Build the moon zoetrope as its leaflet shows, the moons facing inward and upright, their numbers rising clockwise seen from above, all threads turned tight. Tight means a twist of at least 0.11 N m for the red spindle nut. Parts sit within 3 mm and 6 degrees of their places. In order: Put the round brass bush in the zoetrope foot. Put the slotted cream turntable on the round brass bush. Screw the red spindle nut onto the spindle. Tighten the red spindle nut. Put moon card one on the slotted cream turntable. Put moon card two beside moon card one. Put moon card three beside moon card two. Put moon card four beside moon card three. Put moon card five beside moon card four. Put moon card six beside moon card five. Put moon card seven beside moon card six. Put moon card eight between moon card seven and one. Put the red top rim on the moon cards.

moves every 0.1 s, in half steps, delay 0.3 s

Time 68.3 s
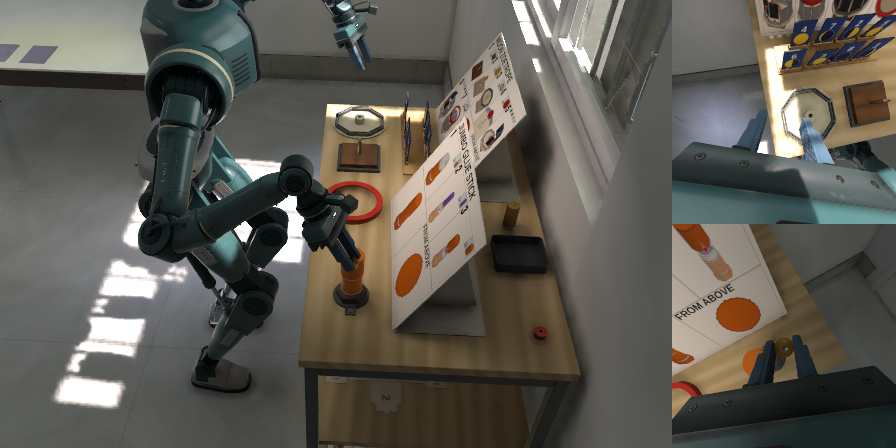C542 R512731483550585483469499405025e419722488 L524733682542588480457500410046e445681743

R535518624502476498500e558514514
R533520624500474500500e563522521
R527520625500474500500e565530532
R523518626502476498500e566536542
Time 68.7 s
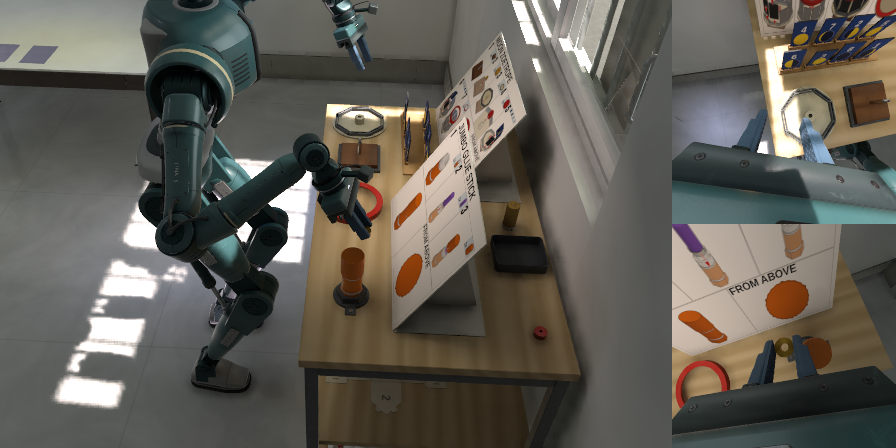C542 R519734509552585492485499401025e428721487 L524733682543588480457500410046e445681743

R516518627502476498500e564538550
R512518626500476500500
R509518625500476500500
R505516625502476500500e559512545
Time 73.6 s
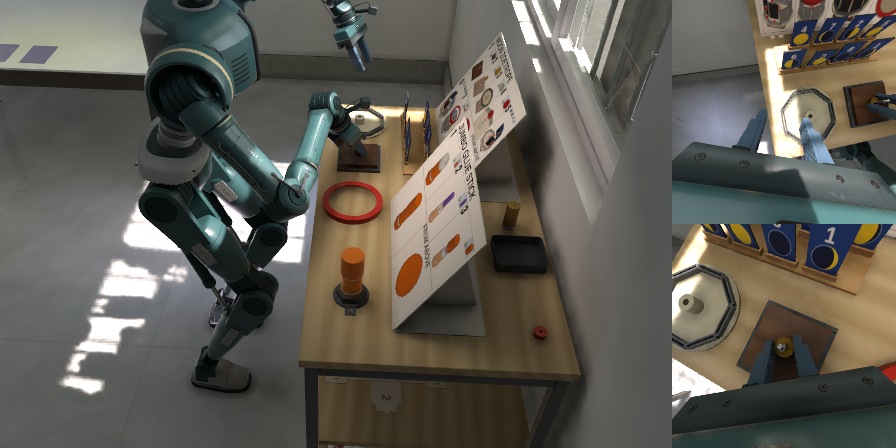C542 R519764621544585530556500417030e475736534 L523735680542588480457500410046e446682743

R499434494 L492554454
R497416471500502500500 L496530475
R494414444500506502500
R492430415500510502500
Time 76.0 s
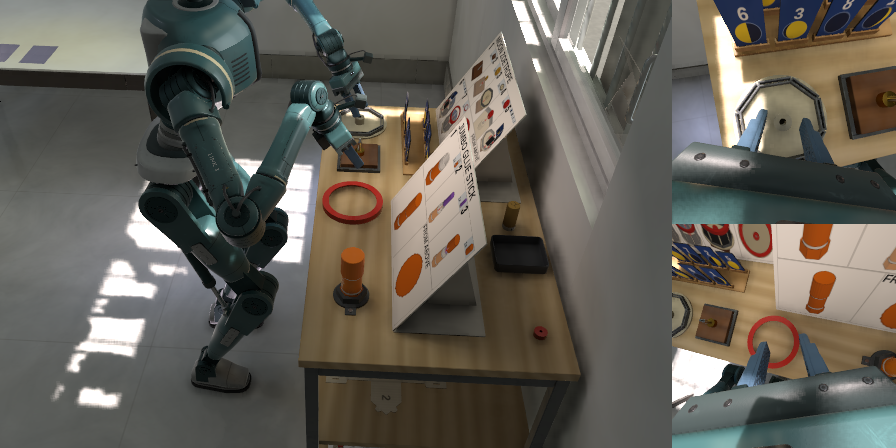C542 R513726559546587519537500407042e456713490 L521761662542588480457500410046e463694737

hold
L500500500500500500476
hold
hold
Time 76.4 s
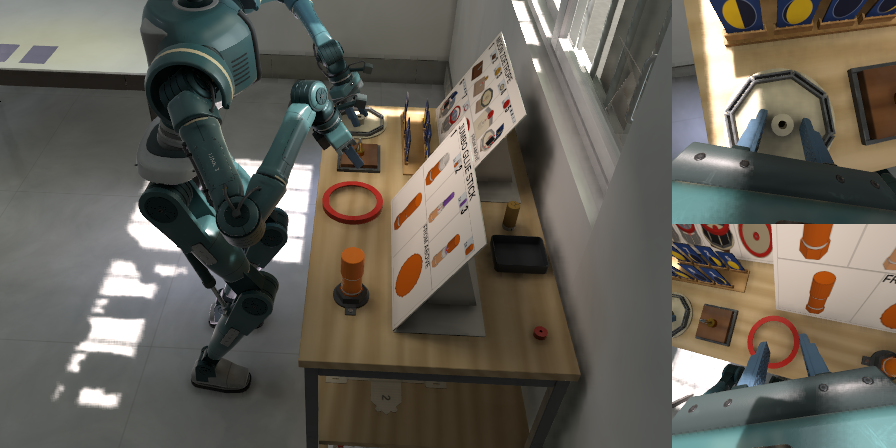C542 R513726559546587519537500407042e456713490 L521767661543588480457500410046e464697735

hold
L500500500
hold
L500500500500500500495
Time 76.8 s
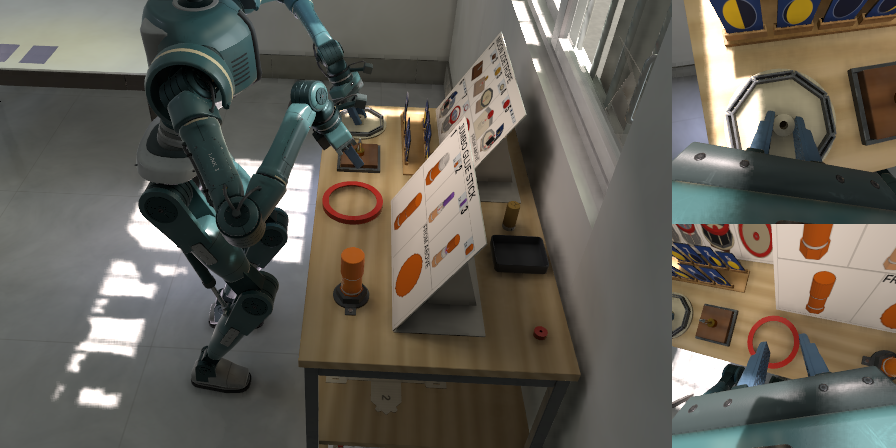C542 R513726559546587519537500407042e456713490 L521767661543588480457500410026e464697735

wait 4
L500470488e508488499
L501440472e519482495
L501424447
L500424433
L499436437
L498454453
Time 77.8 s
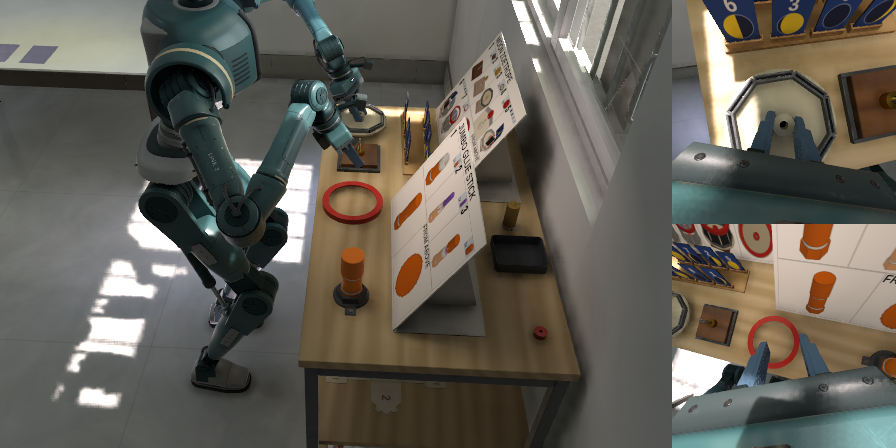C542 R513726559546587519537500407042e456713490 L521761659543588480457500410026e465695735

L498476475
hold
hold
hold
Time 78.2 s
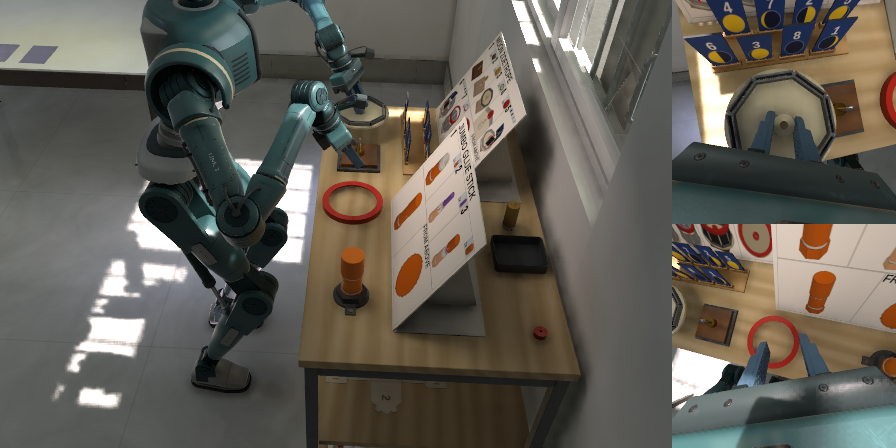C542 R513726559546587519537500407042e456713490 L521748646542588480457500410026e476695729

hold
L500500464
L501500427e563516444
L499500402e577522420
L499500400e572520413
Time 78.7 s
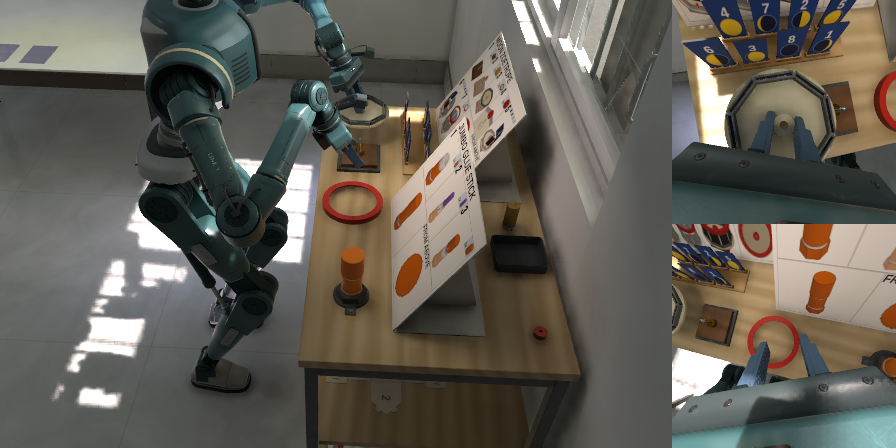C542 R513726559546587519537500407042e456713490 L521747645542588480457500410026e476695728

L497500410
L498500431
L499498461
hold
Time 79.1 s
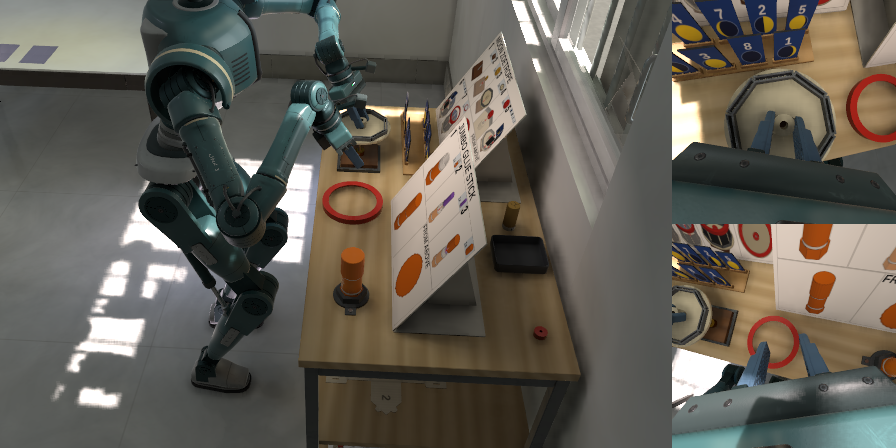C542 R513726559546587519537500407042e456713490 L520747625542589480457500410026e491699713

hold
hold
L498504502
L496508501
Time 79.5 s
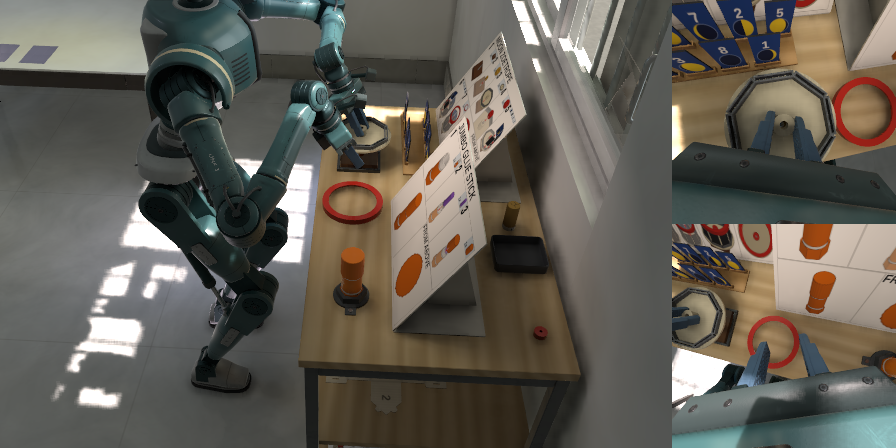C542 R513726559546587519537500407042e456713490 L520747618542588480457500410026e496701704

L498514502
L500516502
L500516500
L500514500
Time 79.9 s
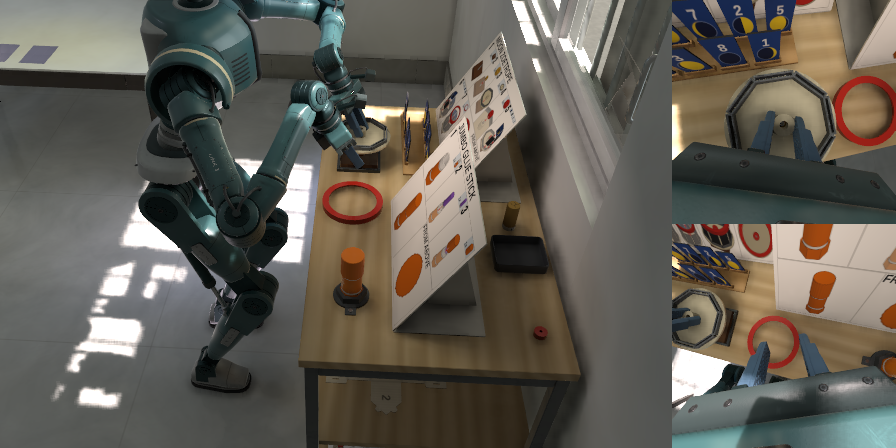C542 R513726559546587519537500407042e456713490 L520748618542588480457500410026e496702704

L500512500
L500508500
L500504500
hold
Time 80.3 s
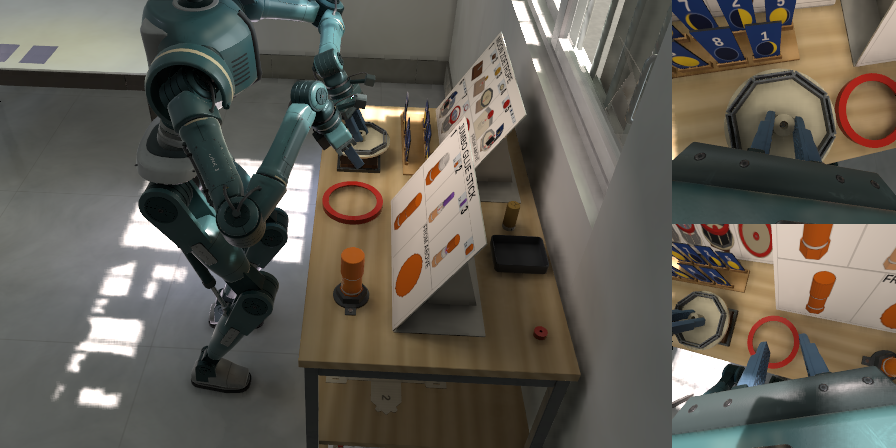C542 R513726559546587519537500407042e456713490 L520752618542589480457500410026e495704704

hold
L500514500
L500528500
L500530500
L500520502
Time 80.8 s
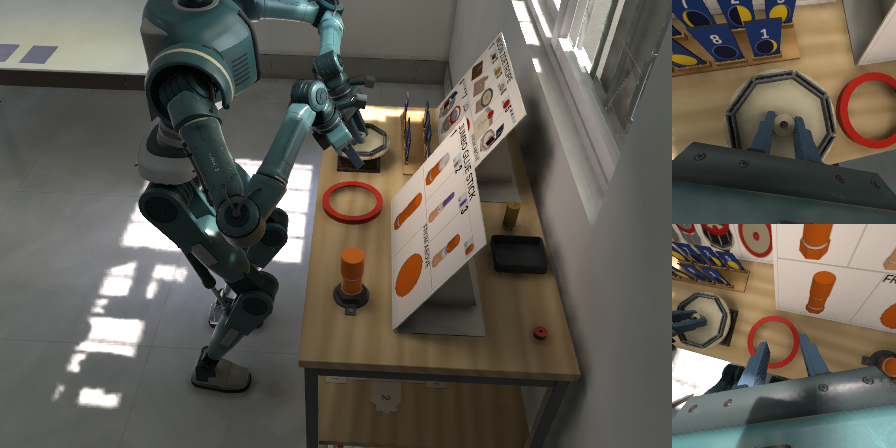C542 R513726559546587519537500407042e456713490 L520753618542588480457500410026e495704704

L500510500
hold
hold
hold
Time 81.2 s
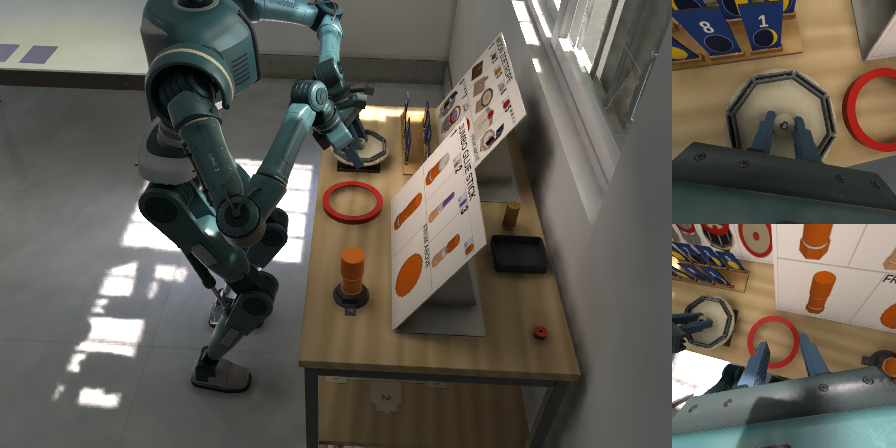C542 R513726559546587519537500407042e456713490 L520758618542588480457500410026e494707704

R489490468489490502500 L500500500500502500512
R480480431479480504500
R472470404470474507500
R469466389466470510500 L500494500500500500506
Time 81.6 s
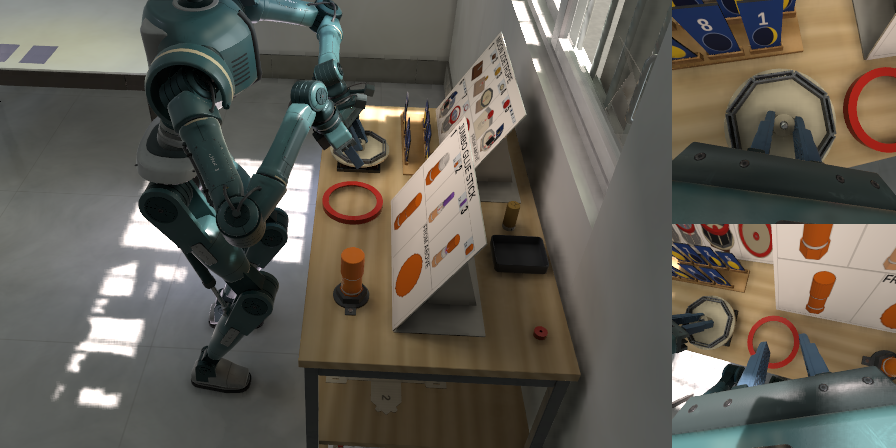C542 R513726559546587519538500408042e456713490 L520759618542589480457500410026e494707704

R466462380463466512500 L500464502
R465462378463466512500 L501430506500498500500
R465460378462466510500 L511418528500494498500e502454523
R466460378462466510500 L524424559500488498500e488446547
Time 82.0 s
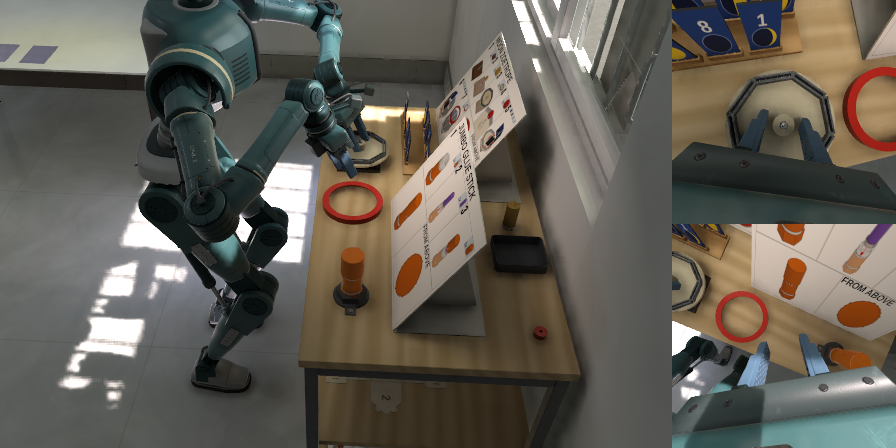C542 R506719534537593505559481422042e440695478 L520756618542588479456500410044e494706704

R468460381461466512500 L535440587500482500500
R468458379461464512500 L539456604498480500500
R469456377462464510500 L529464611498478498500
R467458376462466510500 L514466616500478498500
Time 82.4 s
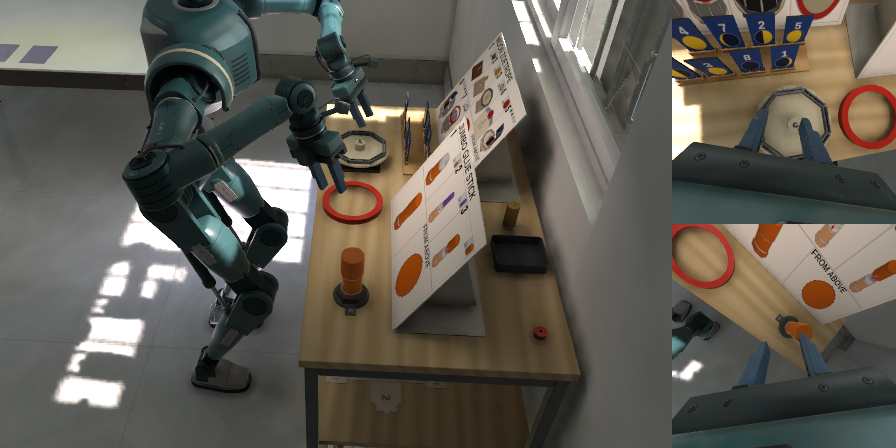C542 R499711511531594490576469443042e423676475 L523741627544588482462500408044e493698710

R468460383461468512500 L498466615500480498500
R472464394466470510500 L484466615500480500500
R477470411472474507500 L470468613500480500500
R481476432479482506500 L465470608500480498500
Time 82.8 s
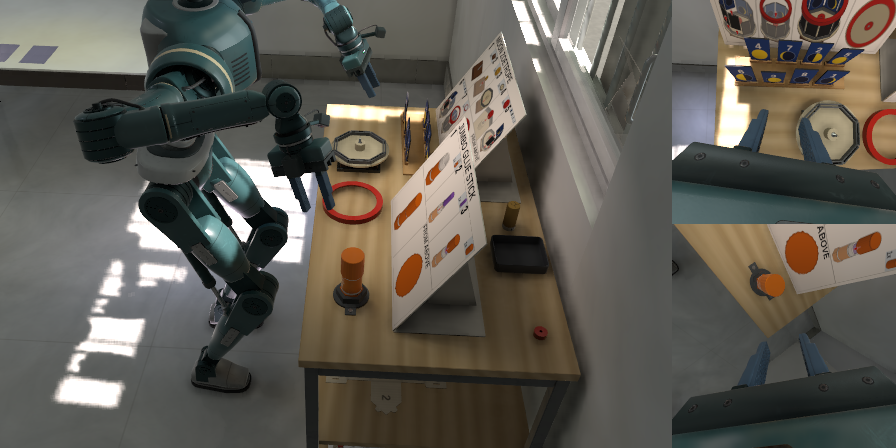C542 R492701482529591470591464478042e402655483 L528732654548587489479500402044e476690730

R490486464487490504500 L469476586500484498500
R498496487 L479484563500490500500
L490492533
L496498511500498500500
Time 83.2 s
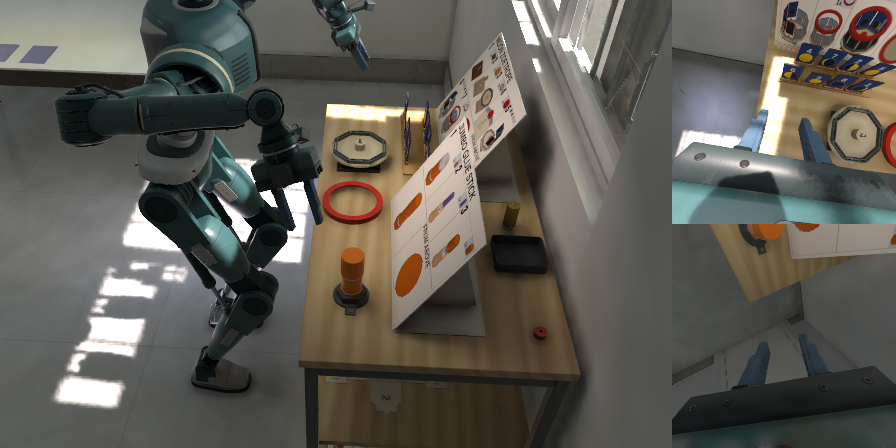C542 R488696468530587461594466497042e396652486 L522726676550587496492500400044e454683741

hold
hold
hold
B500498500
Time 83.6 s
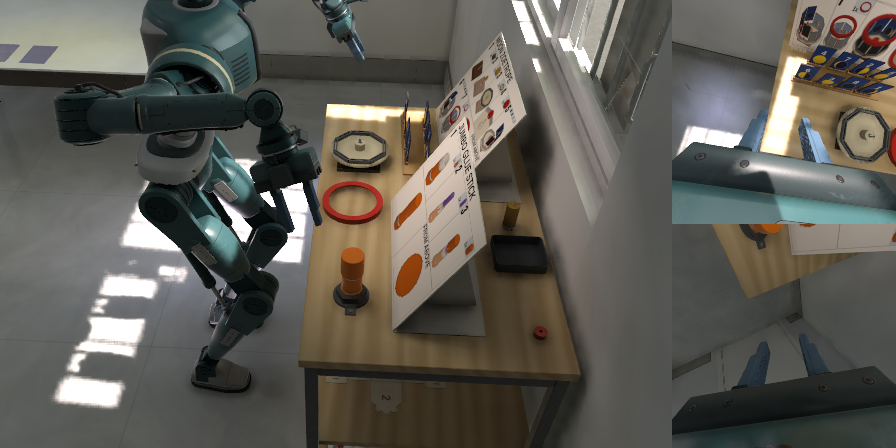C542 R488696467530587460594466497042e396652486 L520725681550587497494500400044e449682743

B500495500
B499491500
B499487500
R500500500 B499483500
B499479500
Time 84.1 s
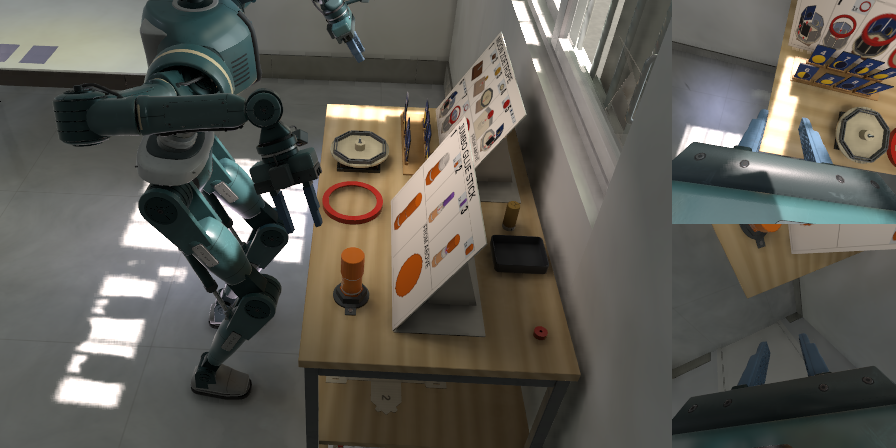C542 R488696466530587460594466497042e396652485 L520725679550587497494500400044e449682742

B498476500
B498473500
B498471500
B498468500
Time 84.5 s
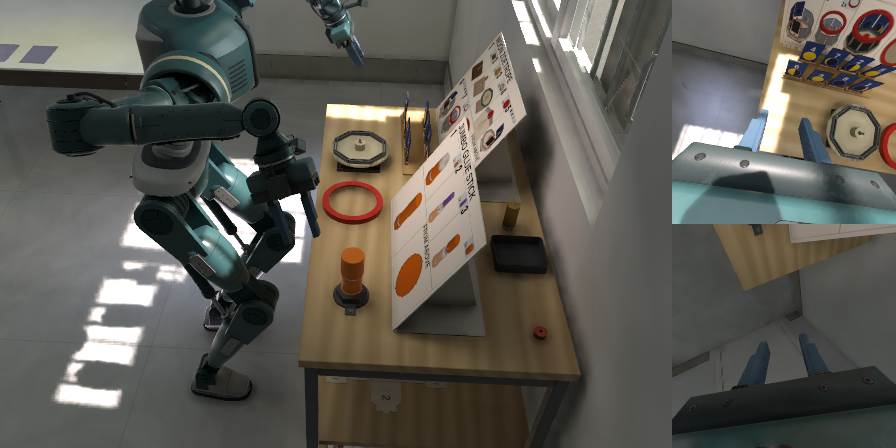C542 R487696458530587460594466497042e396652478 L519725672550587497494500400044e448682735

B497466501
B497464501
B497463500
B497462500
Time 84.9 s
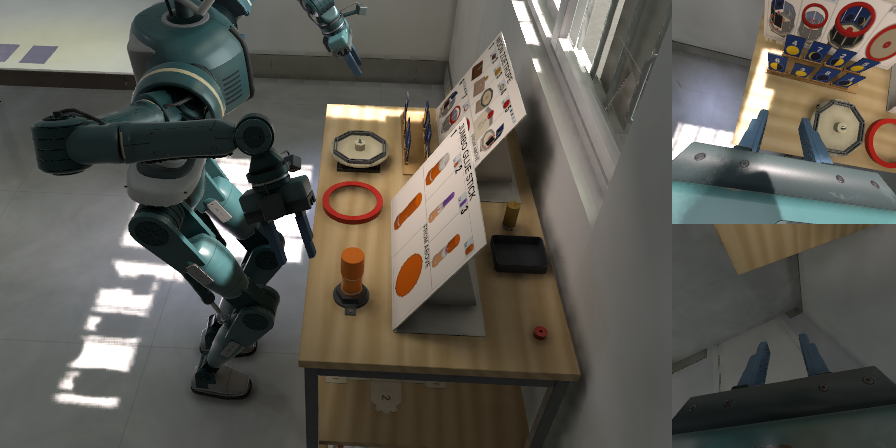C542 R485696444530587460594466497042e394652462 L517725657550587497494500400044e446682719

B497461500
B497461500
B498461500
B498462500
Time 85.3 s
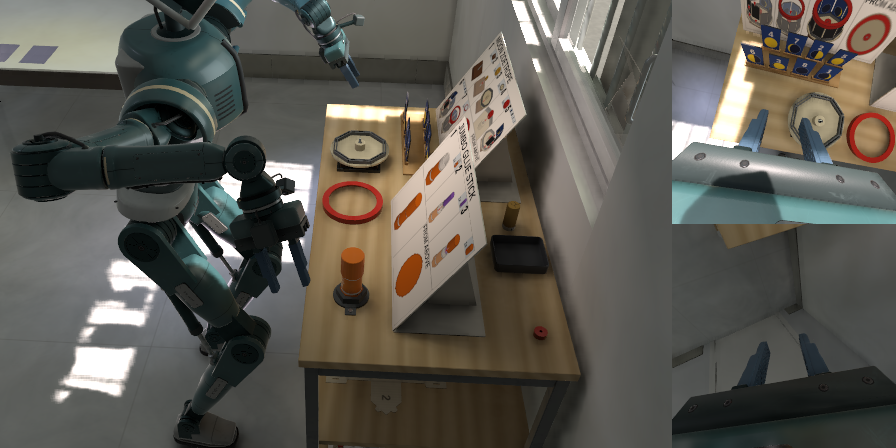C542 R484696430530587460594466497042e392652450 L515725643550587497494500400044e444682707

B497462500
B497464500
B497465501
B498467501
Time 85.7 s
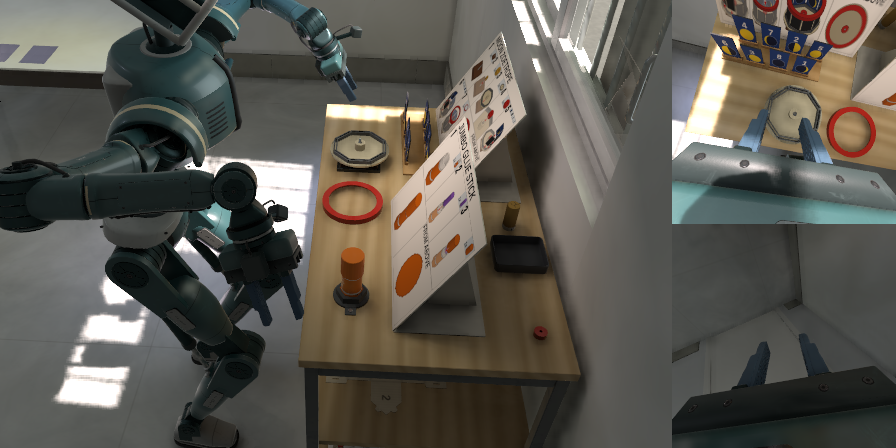C542 R482696413530587460594466497042e390652434 L514725626550587497494500400044e442682690

B498470500
B498473500
B498476500
B499479500
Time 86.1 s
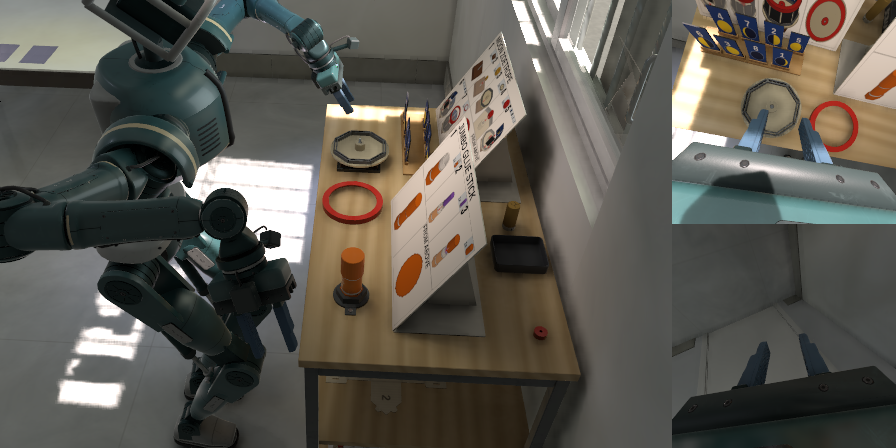C542 R480696398530587460594466497042e388652418 L511725612550587497495500400044e440682675

B499482500
B499485500
B499489500
B499493500
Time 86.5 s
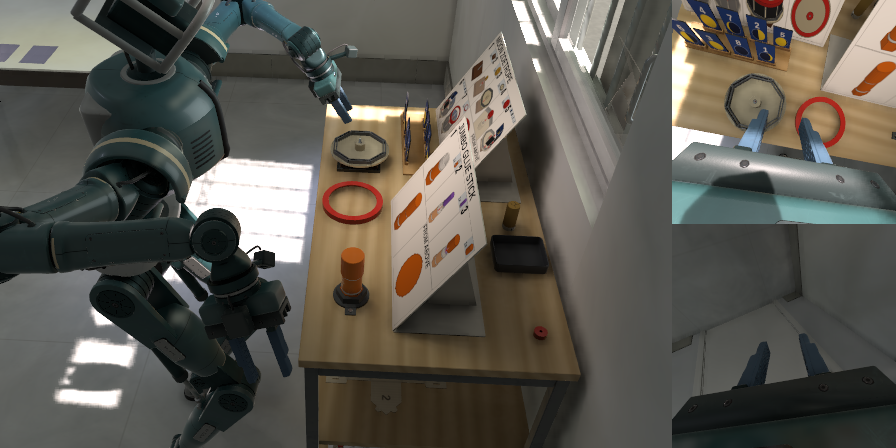C542 R479696387530587460594466497042e387652406 L510725601550587497495500400044e438682663

hold
hold
hold
B500499501
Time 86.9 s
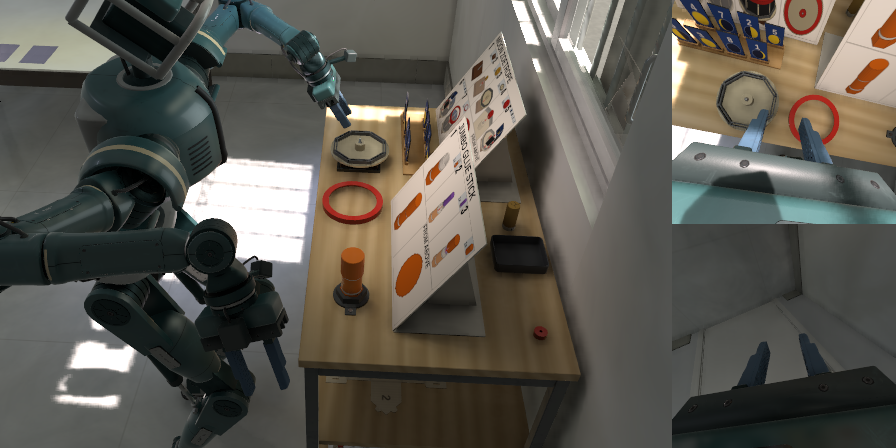C542 R478696384530587460594466497042e386652403 L509725597550587497495500400044e438682660

B499498503
B498495506
B497493510
B495491514
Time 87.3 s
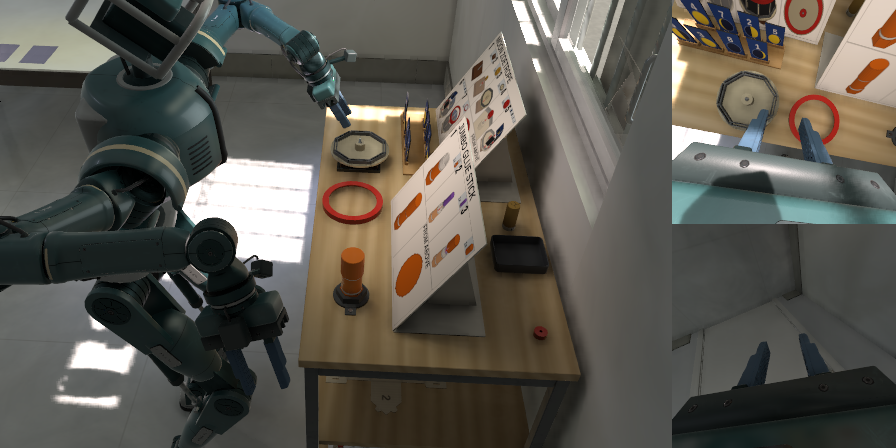C542 R478696384530587460594466498042e386652403 L509725598550587497495500400044e438682659

B494489517
B493486520
B492483524
B491481527
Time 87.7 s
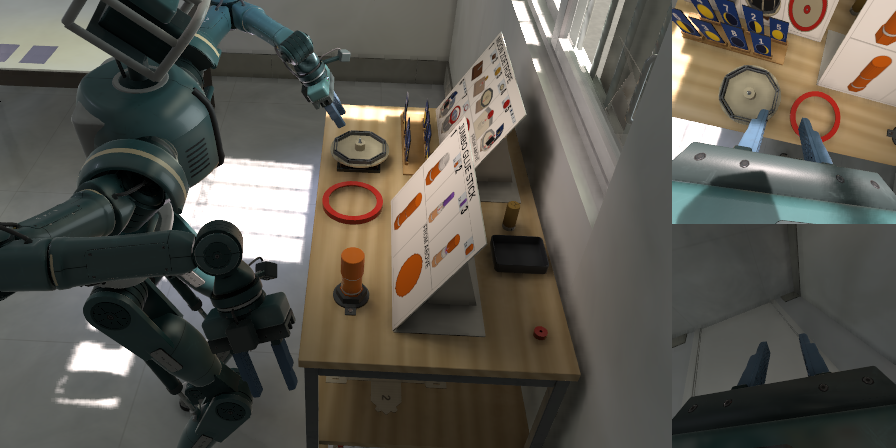C542 R481696384532587461594466501042e388652400 L505725598550587499498500400044e432682658

B491480530
B490478533
B489476537
B488473540
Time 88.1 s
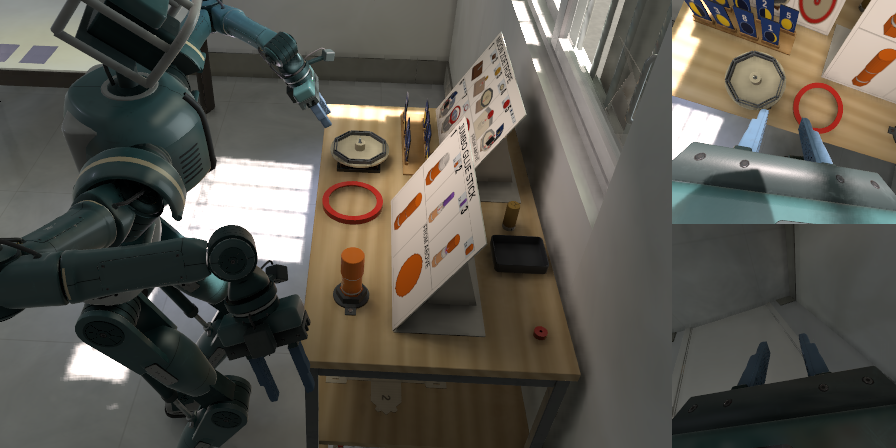C542 R488696382534587464594466508042e394652392 L496725598550587502505500400044e420682653

B487471542
B486470544
B485468547
B485467549
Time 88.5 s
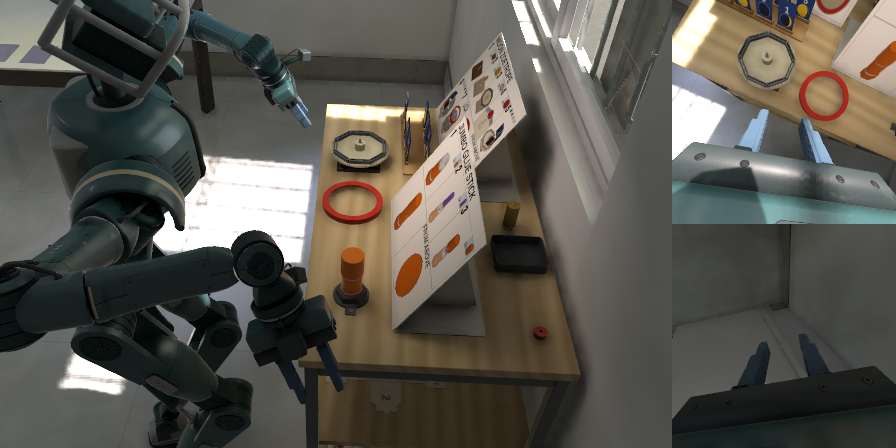C542 R498696382538587468592466518042e403652382 L482725597549587508517500401044e401682643

B484465551
B484464553
B484463555
B483461557
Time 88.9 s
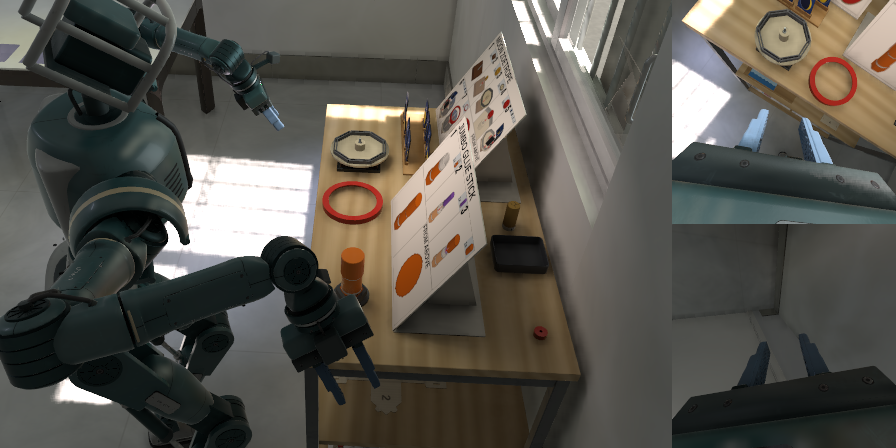C542 R513696383543587474588466533042e421652366 L462725593548587516532500405044e373682624

B482460558
B482460559
B482459560
B482459561
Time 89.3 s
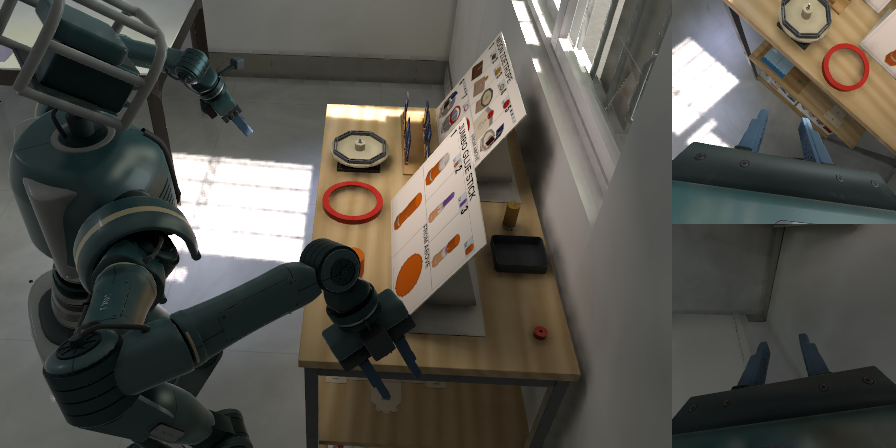C542 R526696387546587481582466545042e435652358 L445725587545587523546500411044e355682607

B482458561
B482458561
B482458562
B482458562
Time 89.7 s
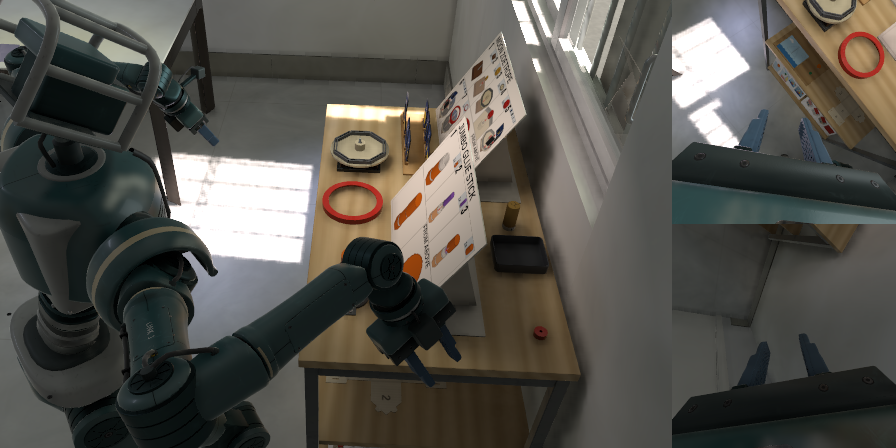C542 R541696393549587490573466559042e457652348 L426725575540587530561500421044e333682579

B482458561
B482459560
B482460559
B482460559
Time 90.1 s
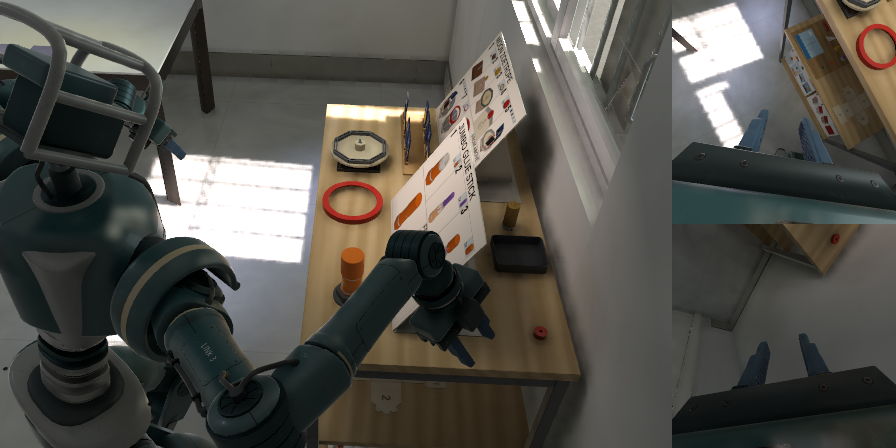C542 R555696403550587499561466572042e481652343 L408725561534587537575500433044e317682547

B482460558
B483461557
B484463555
B484464553
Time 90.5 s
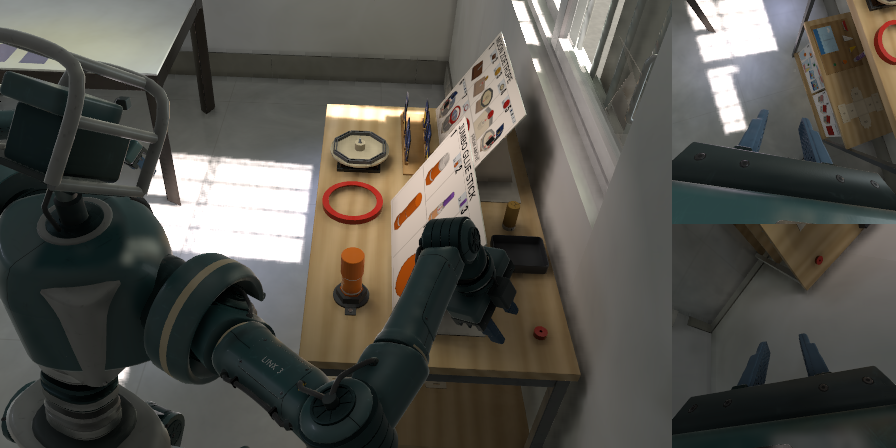C542 R567696414549587508547466581042e504652342 L394725544527587543585500448044e307682514

B484465551
B485467549
B486468547
B486470544
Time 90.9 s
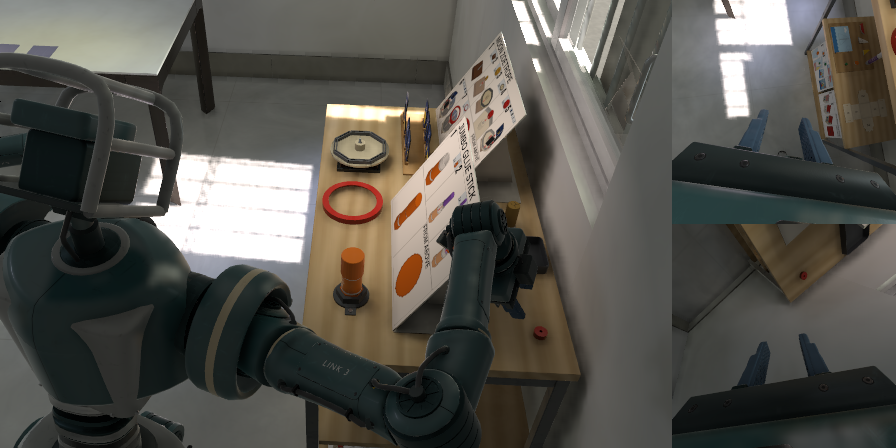C542 R576696426547587515533466588042e526652345 L385725526519587546593500462044e303682482

B487472542
B488474539
B489475536
B489477533
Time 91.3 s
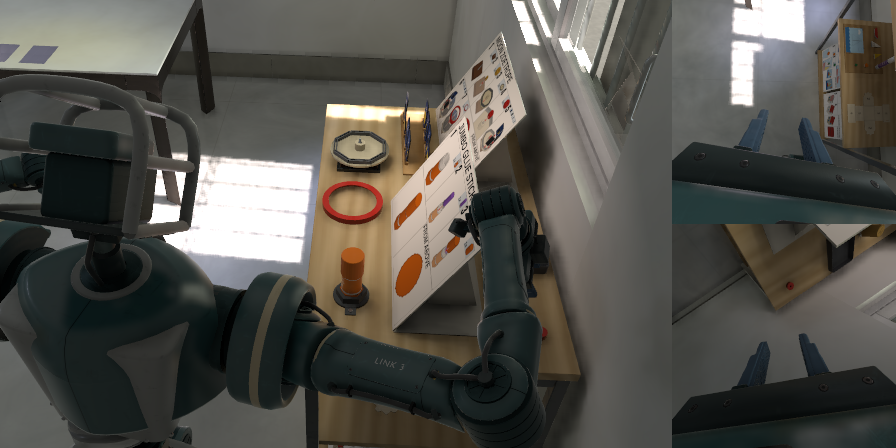C542 R582696438545587522521466592042e544652350 L379725510513587549597500475044e304682454

B490480530
B492482527
B493484524
B493487521
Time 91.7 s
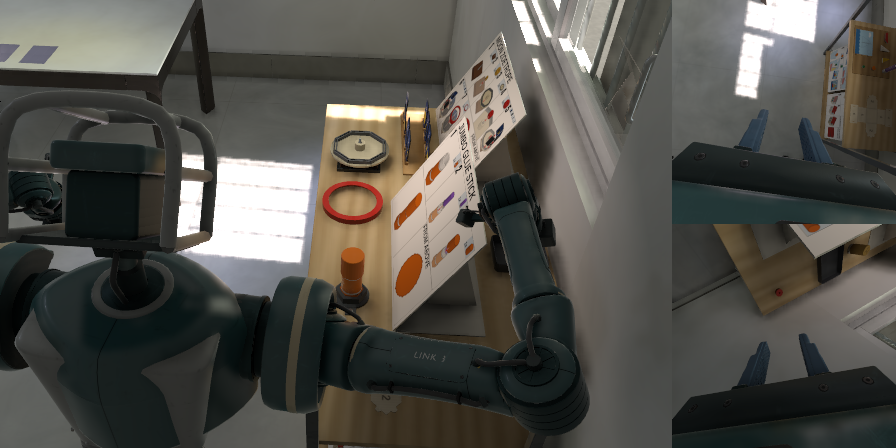C542 R585696447542587527511466593042e558652356 L376725497507587550599500486044e307682433

B494489517
B496491513
B497493509
B498496506
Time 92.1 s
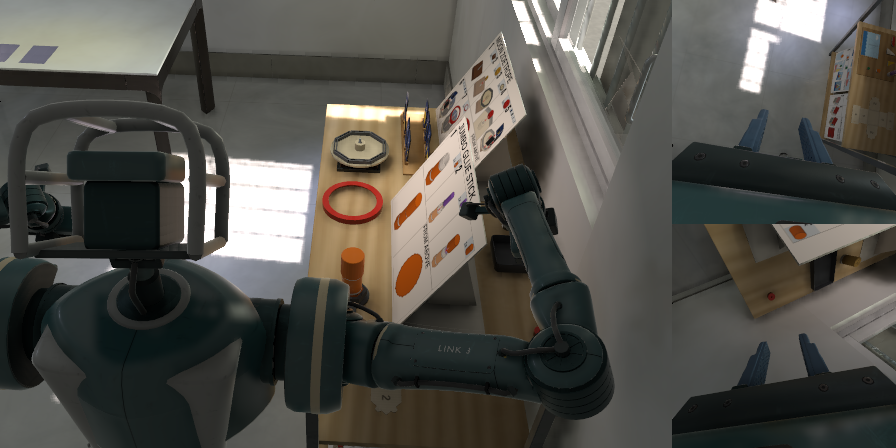C542 R587696453540587529505466594042e566652361 L374725489504587550600500493044e311682419

hold
hold
hold
hold
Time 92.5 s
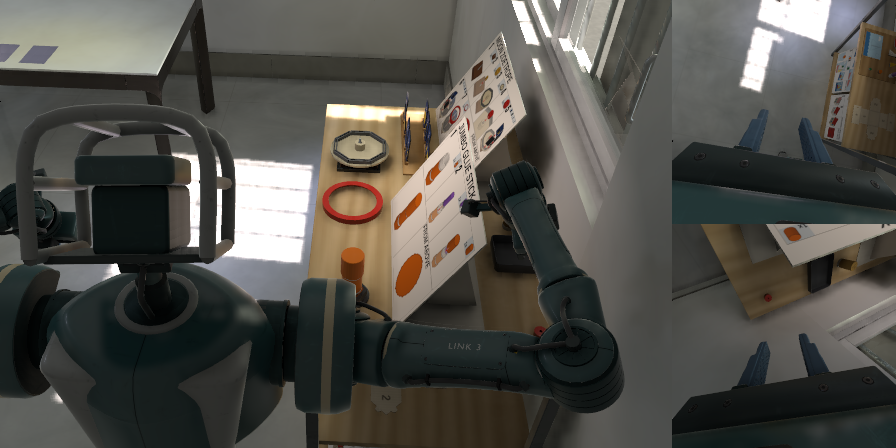C542 R588696455539587530502466594042e569652363 L374725486503587550600500495044e312682414

hold
R527500517495500507500
R557504534487500516500
R577520548482500523500
R583540549481500525500
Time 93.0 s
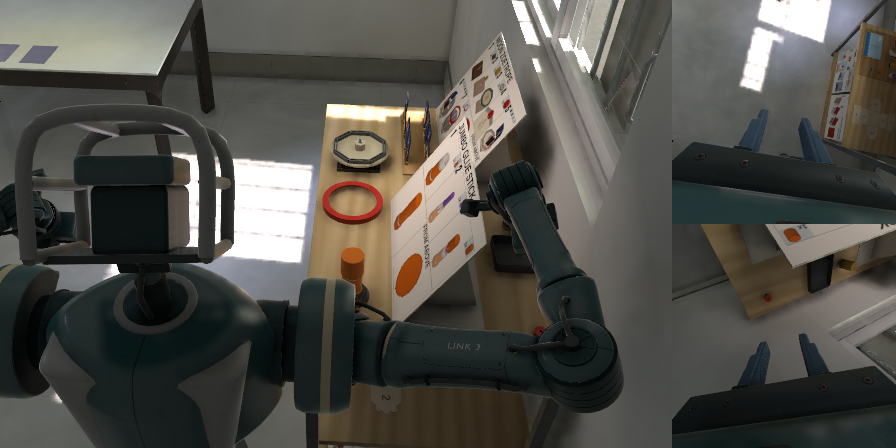C542 R587696455539587530502466594042e569652363 L374725486503587550600500495044e312682414

R568572538481500525500
R548598527482500521500
R526614515485500518500
R509622506490500512500
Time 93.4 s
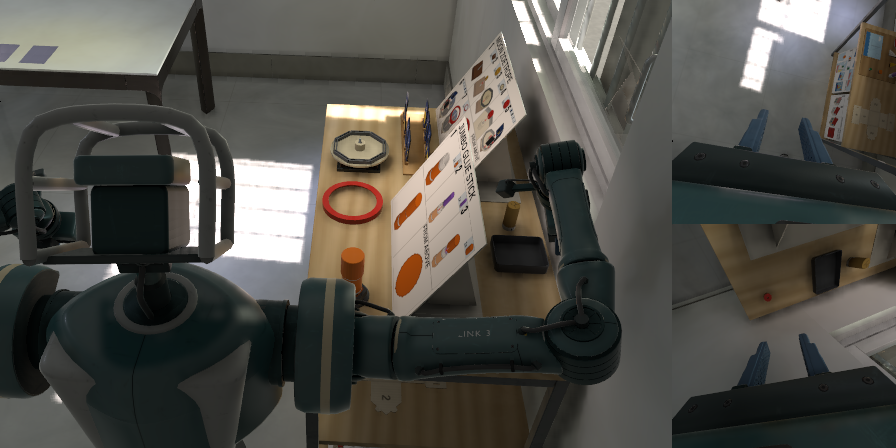C542 R602700464525595520506478597042e577661380 L374725486503587550600500495044e312682414

R500620500490500510500
R498620498490500510500
R498622500492500511500
R498616500492500511500
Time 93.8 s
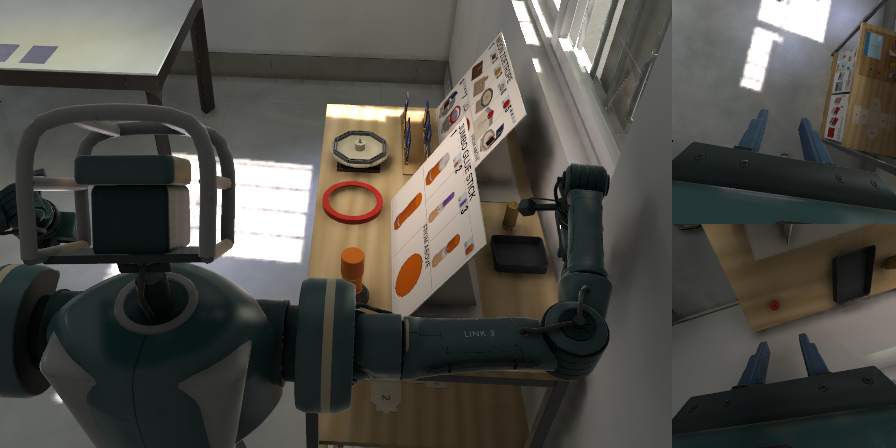C542 R608723468511599509509490599042e580677391 L374725486503587550600500495044e312682413

R496594499494500509500
R496568499495500505500
R498536498
hold
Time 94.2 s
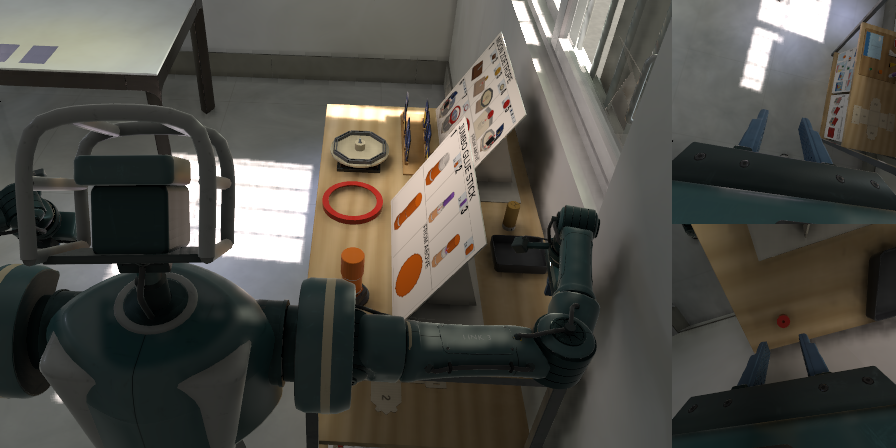C542 R608752467501600502509498600042e579692397 L374725486503587550600500495044e312682413

hold
hold
R503526505500496500500
R505552507500492502500
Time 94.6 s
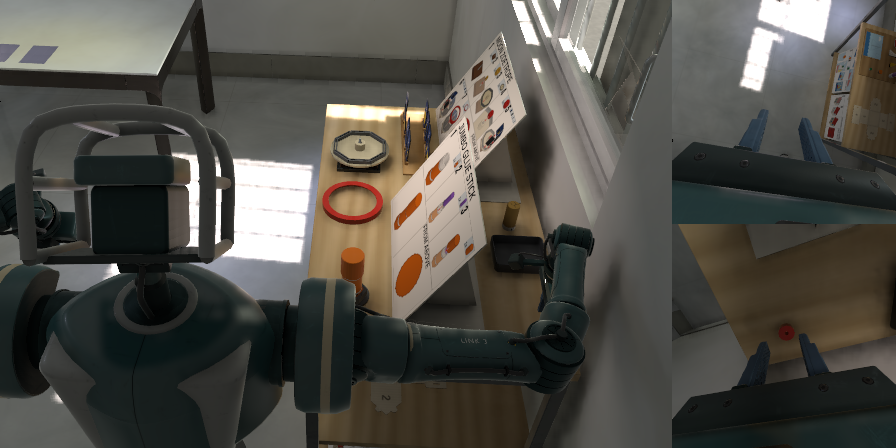C542 R607758467500600500509500600042e578695398 L374725486503587550600500495044e312682414

R503562507
R502550502500498500500
R500528500
R500510500
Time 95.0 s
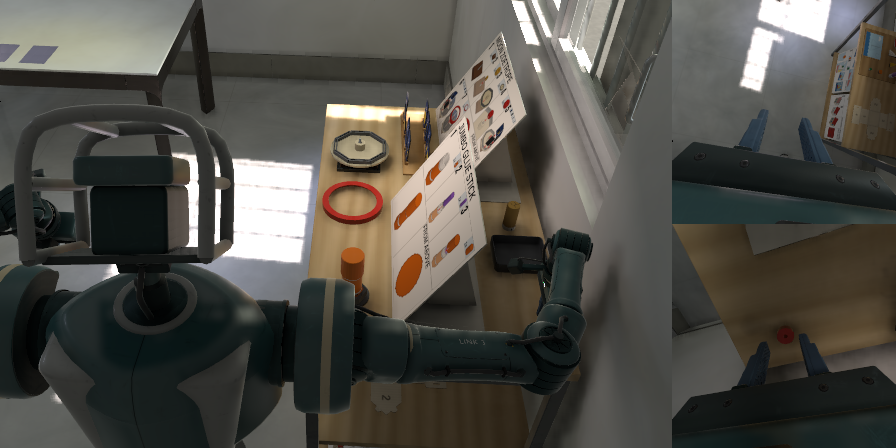C542 R608764468499600500506500600042e578698400 L374725486503587550600500495044e312682414

hold
R500500500500500500481
hold
hold
